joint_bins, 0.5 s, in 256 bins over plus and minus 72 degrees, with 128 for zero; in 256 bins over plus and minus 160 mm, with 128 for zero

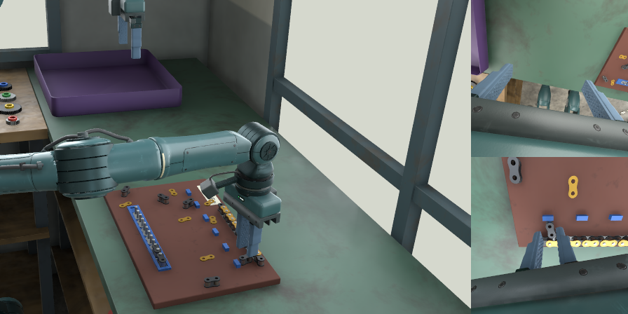R joints 112 40 -122 57 -66 86 -1, 580 -375 54, -1 0 -100, -22 98 0, 22. L joints 140 23 -127 64 -45 100 -150, 507 202 267, 0 0 -100, 0 -100 0, 110. Torso joints 266. Base. Camera 127 -1281 727, 38 82 -44, 92 -39 7

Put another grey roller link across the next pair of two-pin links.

127 128 128 128 128 127 129 51 128 128 128 128 128 128 128 255 128 128 128 128
